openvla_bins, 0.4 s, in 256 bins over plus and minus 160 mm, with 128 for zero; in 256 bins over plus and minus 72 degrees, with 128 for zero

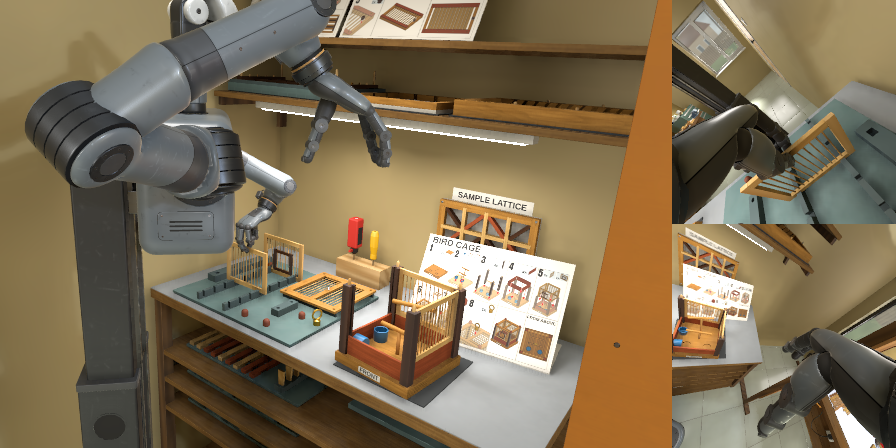R 13 -111 881, -6 96 29, 98 -1 22, 96, tips 17 -13 122, 29 106 123, 6 107 125, -18 107 121. L -290 75 1753, -9 97 23, 67 -11 73, 0, tips 18 -38 123, 24 -55 125, 6 -54 124, -13 -36 61. Camera 1588, 6 -96 -29

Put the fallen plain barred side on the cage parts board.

128 128 128 128 128 128 255 128 128 128 128 128 128 128 128 128 128 128 128 127 138 131 128 129 128 0 128 128 128 128 128 128 128 128 128 128 128 128
